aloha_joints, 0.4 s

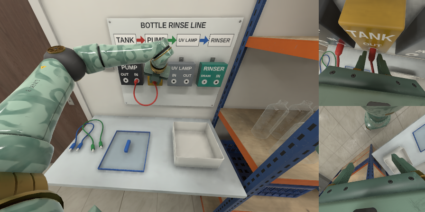R joints 138 42 -82 115 -96 135 -148, 309 -161 1274, 0 0 -100, 0 100 0, 110. L joints 121 41 -105 88 -146 108 30, 623 331 1168, 48 42 -77, 42 -88 -23, 30. Torso joints 335. Base. Head 29 34. Camera 145 43 1389, 72 39 -57, 48 -88 0
[2.114, 0.714, -1.836, 1.532, -2.552, 1.889, 0.532, 0.27, 2.404, 0.725, -1.428, 2.010, -1.673, 2.351, -2.576, 1.00, 0.335, 0.000, 0.000, 0.000, 0.500, 0.601]

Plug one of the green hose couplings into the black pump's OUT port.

[2.223, 0.752, -1.852, 1.645, -2.486, 1.985, 0.413, 0.27, 2.403, 0.724, -1.427, 2.010, -1.673, 2.350, -2.575, 1.00, 0.335, 0.000, 0.000, 0.000, 0.497, 0.601]
